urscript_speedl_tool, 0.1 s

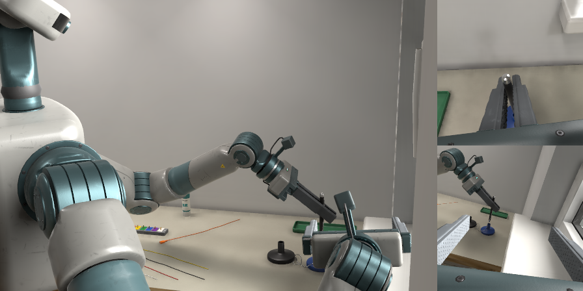R 222 423 957, 20 17 96, 98 -8 -18, 128. L 250 560 1341, 77 63 -13, -16 0 -99, 9. Camera 697, -1 27 96, 100 3 0

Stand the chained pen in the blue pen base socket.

speedl(in_tool([0.000, 0.000, 0.000, 0.00, 0.00, 0.00]), a=5) # right
rq_move(0) # right
speedl(in_tool([0.000, 0.001, 0.005, 0.00, 0.00, 0.00]), a=5) # left
rq_move(255) # left
